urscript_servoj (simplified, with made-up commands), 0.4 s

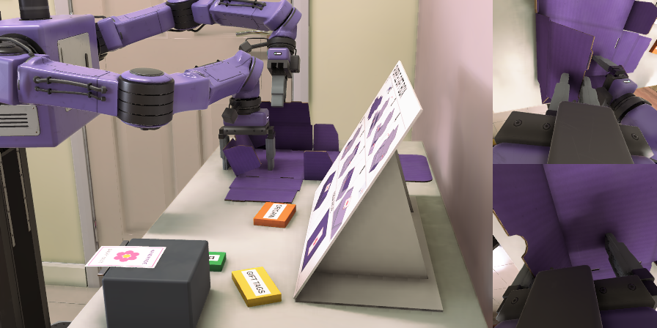R joints 82 18 93 87 -64 -109 22, 499 -4 794, 2 0 -100, 99 -14 2, 92. L joints 108 36 73 80 -29 -87 56, 566 111 908, -5 -40 -92, -12 -91 40, 21. Torso joints 630. Base. Camera 591 -1302 1198, -7 95 -30, 100 7 -3
right: servoj([1.4247, 0.3087, 1.6197, 1.5229, -1.1169, -1.9008, 0.3880])
right: rq_move(5)
left: servoj([1.8764, 0.6315, 1.2708, 1.4010, -0.5030, -1.5262, 0.9727])
left: rq_move(199)
set_torso([0.630])
set_base([0.000, 0.000, 0.0000])

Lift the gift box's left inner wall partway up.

right: servoj([1.4000, 0.2939, 1.6178, 1.4727, -1.0918, -1.9010, 0.3503])
left: servoj([1.9809, 0.5503, 1.2236, 1.3480, -0.4682, -1.6567, 1.0584])
set_torso([0.629])
set_base([0.000, 0.000, 0.0003])
